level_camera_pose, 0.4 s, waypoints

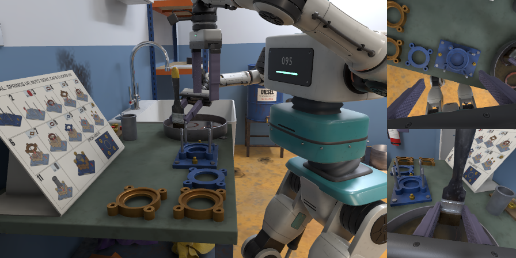R -57 258 1064, -47 43 -78, -86 -2 51, 50. L 30 127 835, 0 100 0, -30 0 95, 128. Base. Camera 331, -1 27 96, 100 2 0
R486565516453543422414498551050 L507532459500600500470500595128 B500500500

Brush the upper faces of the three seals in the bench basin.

R490565513455544422415505552040
